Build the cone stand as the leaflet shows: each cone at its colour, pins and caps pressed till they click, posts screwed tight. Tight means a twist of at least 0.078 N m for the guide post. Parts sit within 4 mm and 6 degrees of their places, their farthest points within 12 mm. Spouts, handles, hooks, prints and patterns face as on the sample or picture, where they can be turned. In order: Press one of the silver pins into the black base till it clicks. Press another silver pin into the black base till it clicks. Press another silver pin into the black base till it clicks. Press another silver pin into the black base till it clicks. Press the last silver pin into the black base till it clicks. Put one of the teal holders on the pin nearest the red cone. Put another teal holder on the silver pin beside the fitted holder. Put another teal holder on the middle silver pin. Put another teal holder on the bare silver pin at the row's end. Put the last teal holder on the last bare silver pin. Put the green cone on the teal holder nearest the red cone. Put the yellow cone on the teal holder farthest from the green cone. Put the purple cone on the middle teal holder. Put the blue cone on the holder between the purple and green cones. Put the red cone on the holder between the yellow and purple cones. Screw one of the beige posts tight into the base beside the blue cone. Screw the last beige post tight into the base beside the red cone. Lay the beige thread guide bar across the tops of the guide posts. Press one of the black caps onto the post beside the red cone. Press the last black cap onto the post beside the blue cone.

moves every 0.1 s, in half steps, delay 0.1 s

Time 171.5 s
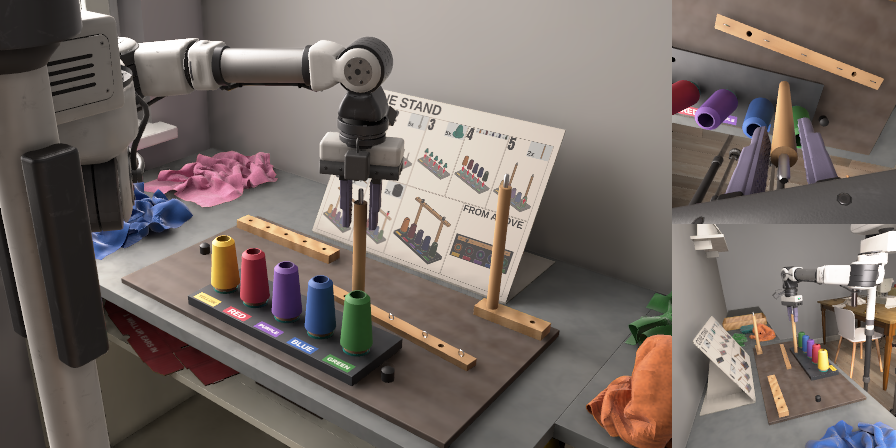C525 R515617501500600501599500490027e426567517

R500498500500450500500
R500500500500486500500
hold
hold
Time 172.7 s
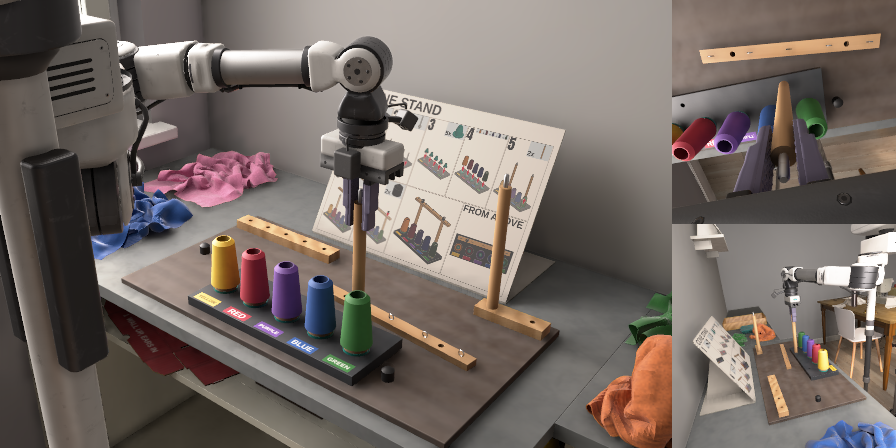C525 R514617501501600500564500423019e426570518

R501510499500628500500
R501508499500602500500
R501508499500556500500
hold
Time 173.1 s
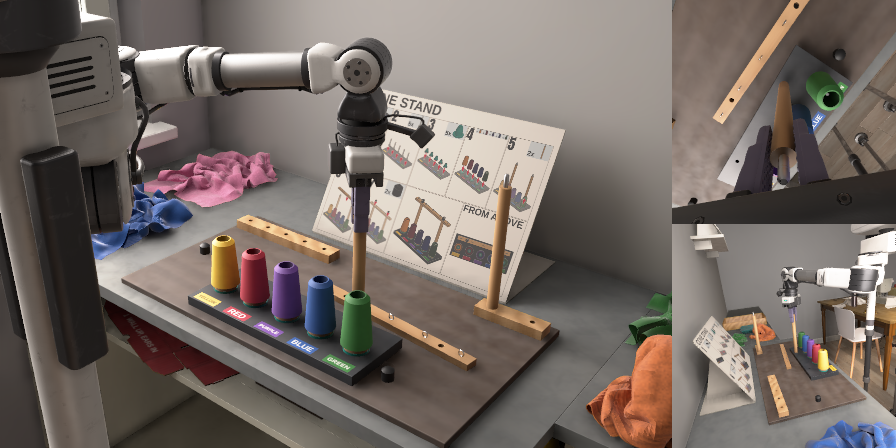C525 R514618501501600501505501400019e426571518

hold
hold
R501506499499502501510
R501506499499502501508
hold
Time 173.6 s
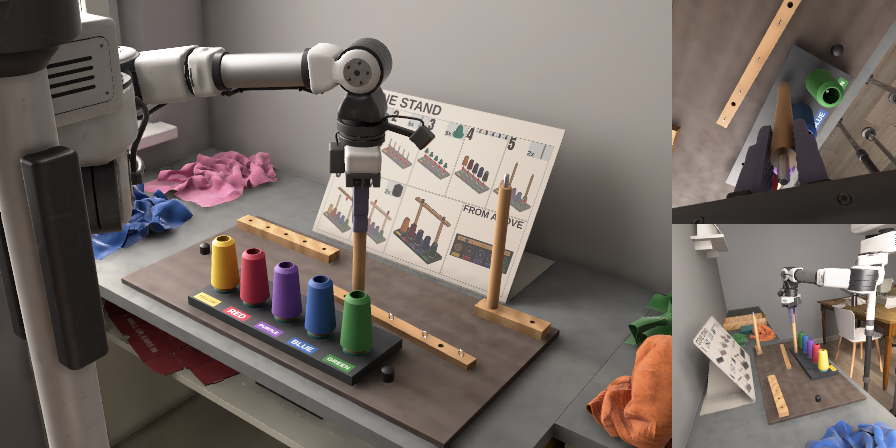C525 R514618501501600501502501400018e426571518

hold
hold
hold
R500490500
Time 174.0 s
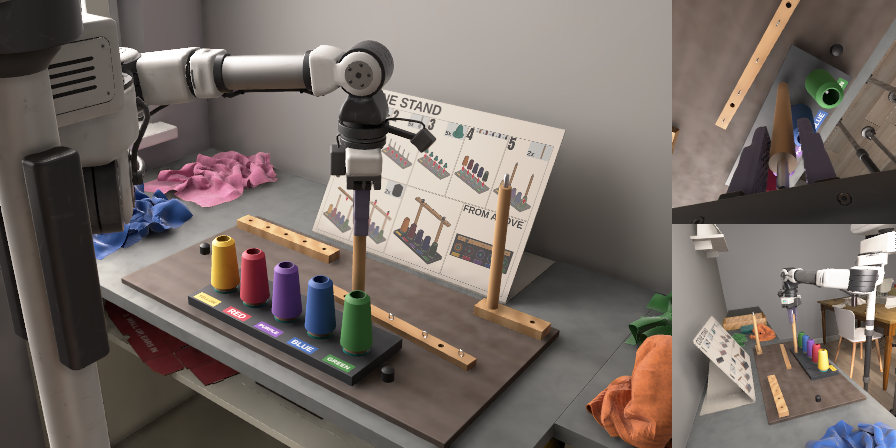C525 R515619501500600500501500400026e426571518

R500474500
R500458500500498500500
R500448500500494500500
R512450505500476500510
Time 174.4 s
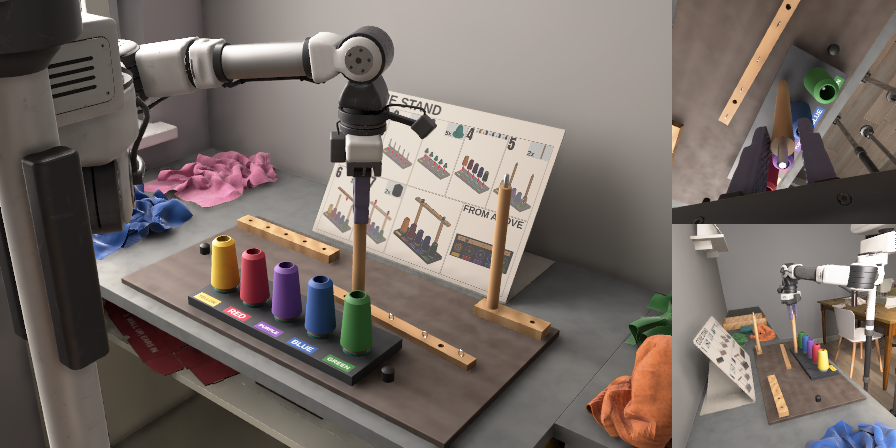C525 R515612501500600500502500400026e427568518

R535464512500448500500
R555478517500424500500
R566488519500414500500
R569490522500412500500
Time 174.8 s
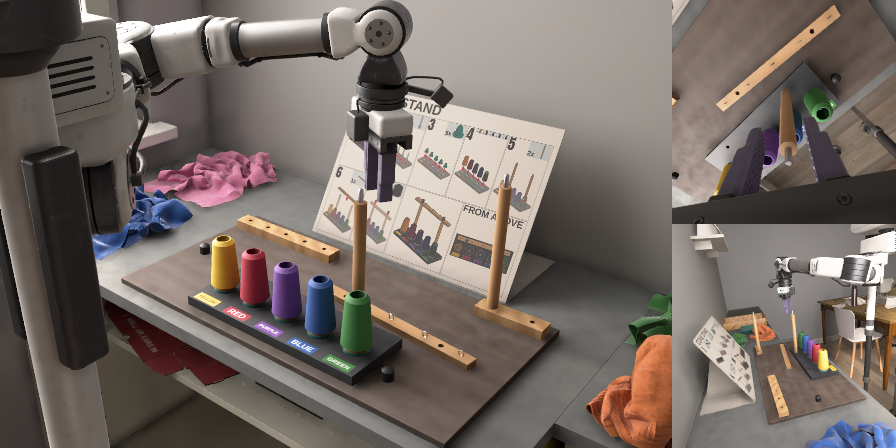C525 R523605503500600500541500409036e433562518

R572492521500410500500
R572492521501410499500
R572490521501410499500
R571490523500410500500
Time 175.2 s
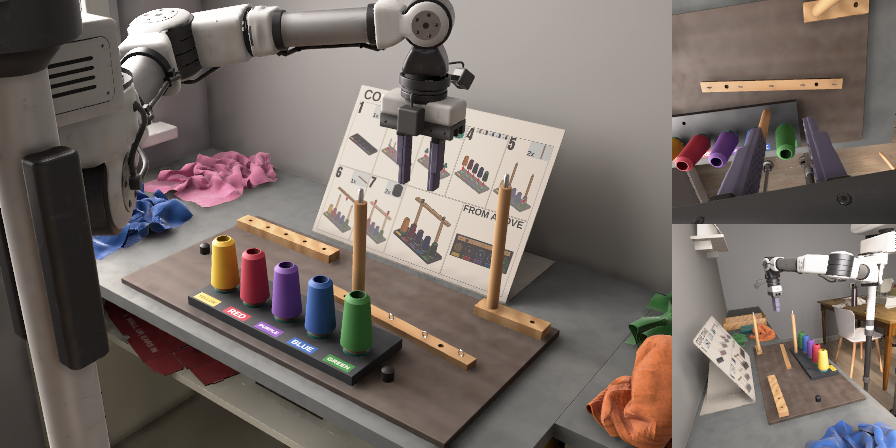C525 R539603508501600500591499459036e450556517

R574490523500412500500
R574492523503412500500
R572490521503410500500
R572490521501410499500
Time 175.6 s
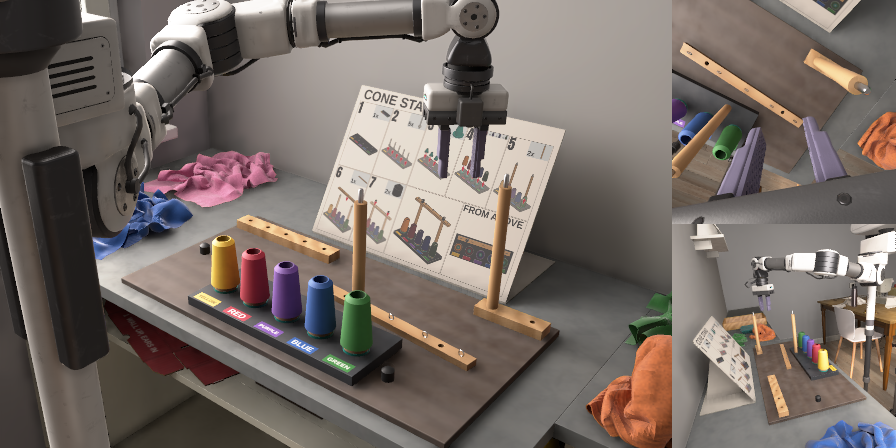C525 R553601512500600500599500513036e461554514

R572490521501410499500
R565492520500420500500
R555494517500434500500
R535496512501456499500
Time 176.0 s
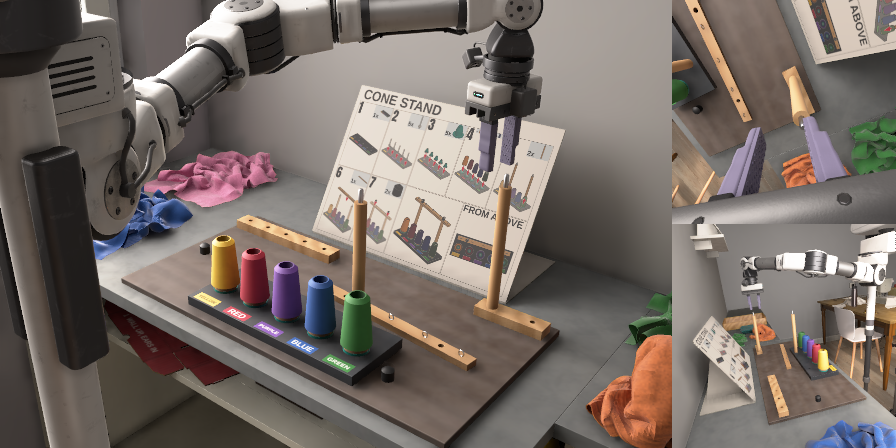C525 R567599516500600500574500567036e476552509

R516498506501480499500
hold
hold
hold
hold
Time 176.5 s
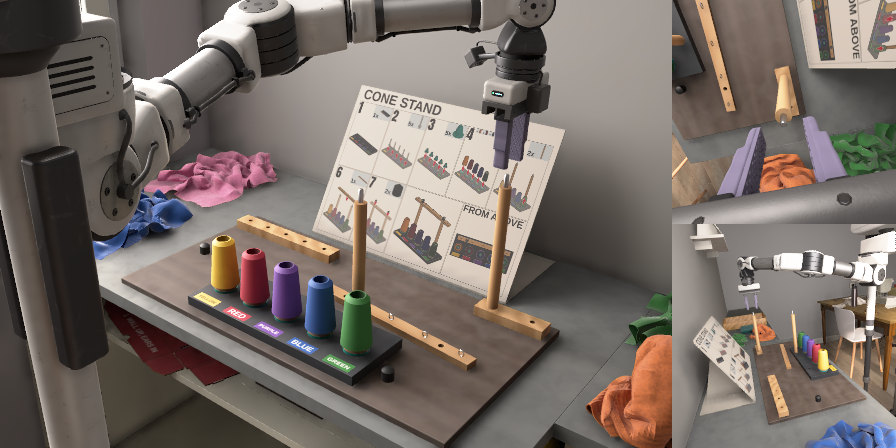C525 R570599517501600500564500577036e481552506

R499522499
R500544497
R500568500
R500576500
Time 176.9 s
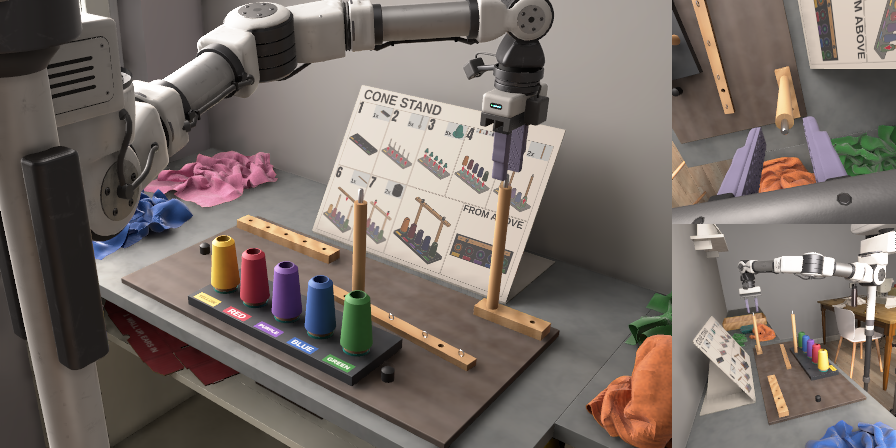C525 R570605517501600500564500577036e480554507

R499566501
R500546500500500500476
R500524500
hold
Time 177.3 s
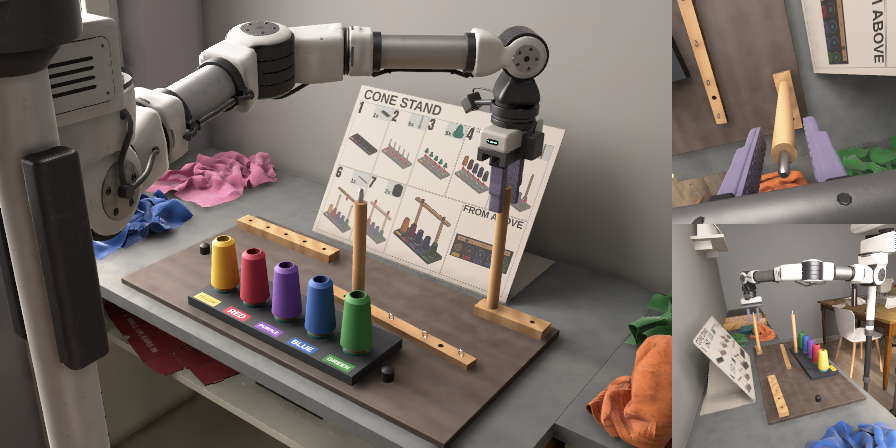C525 R570617517501600500564500577036e480560508

hold
hold
hold
R500496500500498500500
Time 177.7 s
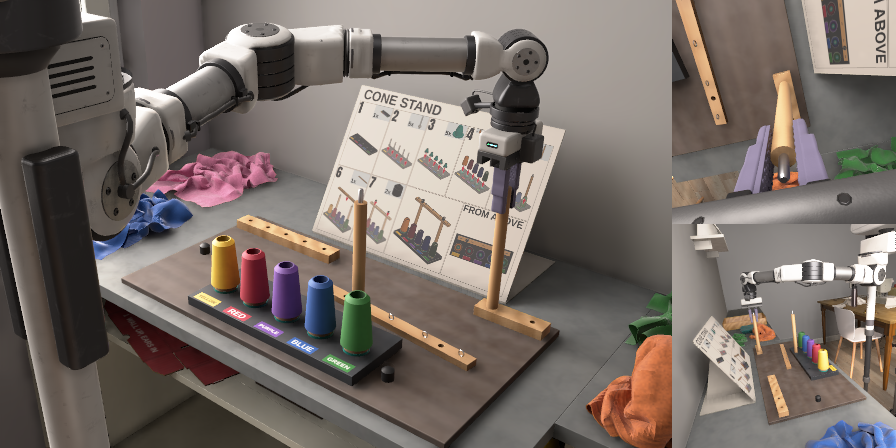C525 R570617517501600500564500577018e480560508

R500482500500496500500
R494468500500488500493
R472466504500460500504
R445472510500430500500e443484522
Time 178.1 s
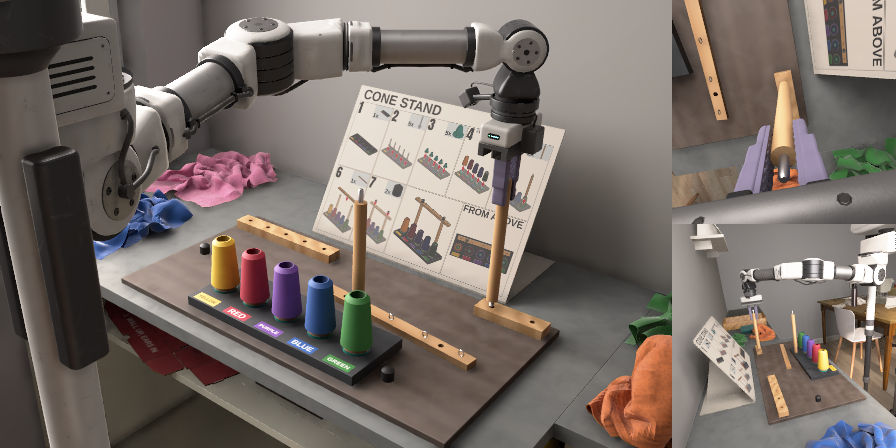C525 R569613517501600500559500581018e479559508

R426478514500412500500
R416482513500408500500
R413484514500404500500
R413486514500404500500
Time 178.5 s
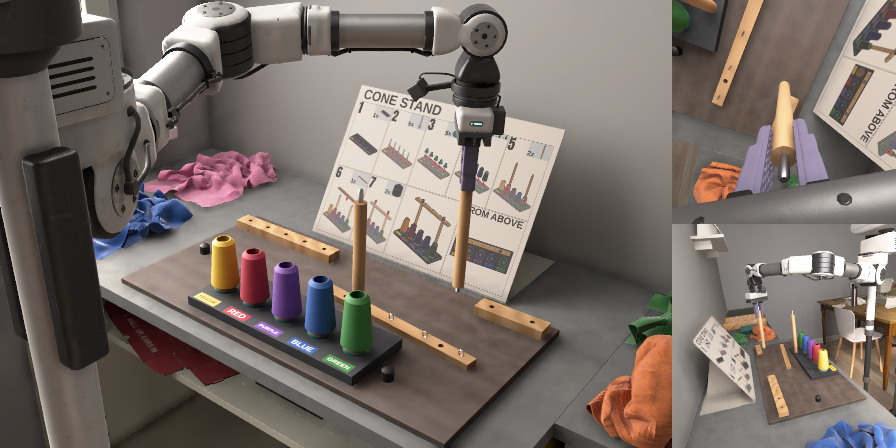C525 R553609520501600501501499600018e465555513

R413486514499404501500
R412486515499404501500
R412486515500402500500
R412486515500404500500
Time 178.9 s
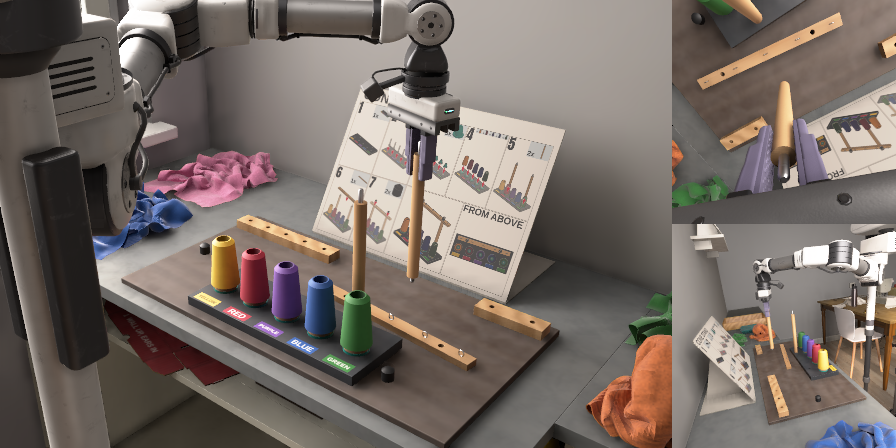C525 R535606523501600501437500577018e447549515

R413484514499404501500
R413484514499404501500e418478486
R413486514500404500500e416500489
R412486515500404500500e417500485
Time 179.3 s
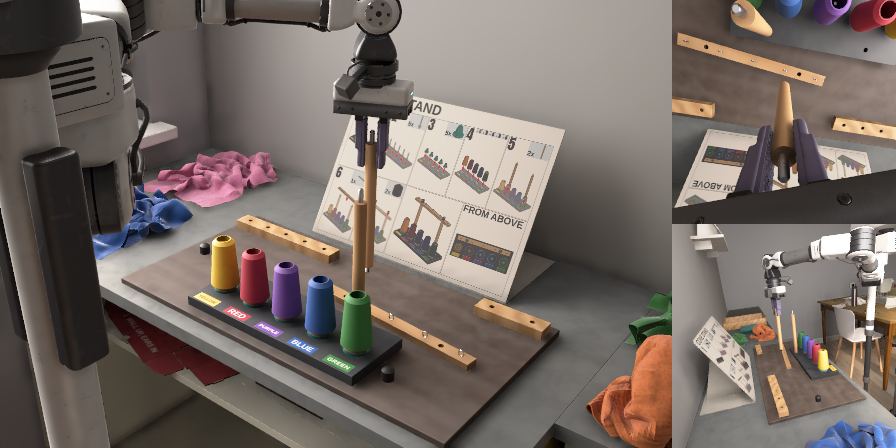C525 R517603526500600501402500519018e429543513

R412486515500404500500e419496479
R413486514499404501500e421502478
R413486514499404501500e425496473
R412486515499402501500e426488466
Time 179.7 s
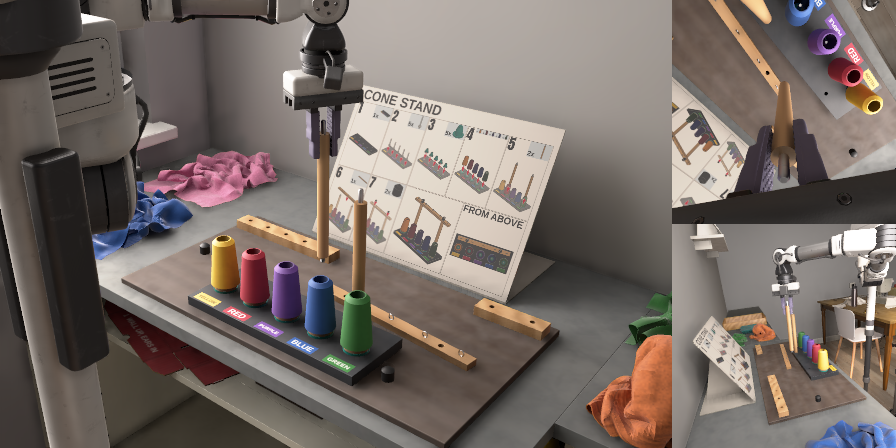C525 R499600529501600501412501453018e412543509

R412486515500404500500e427502467
R416486513500406500500e431504466
R431488511500422500500e449494468
R449490509499440501500
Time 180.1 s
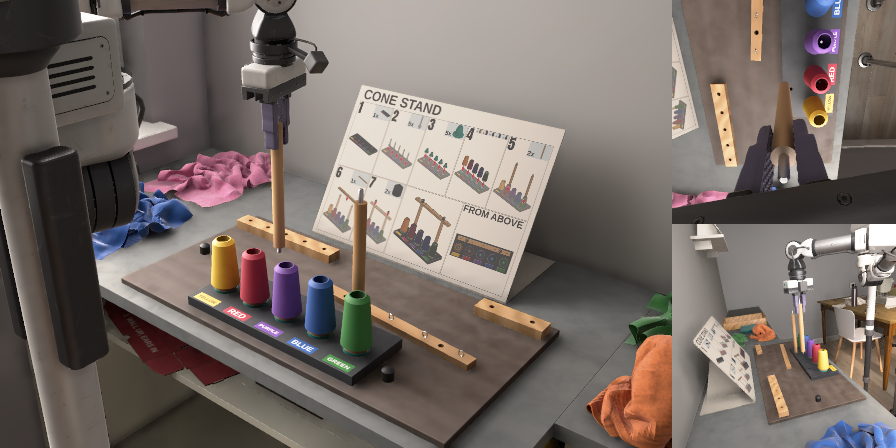C525 R481598532501600501461501408018e397543502

R472494504499466501500
R487498502
hold
hold
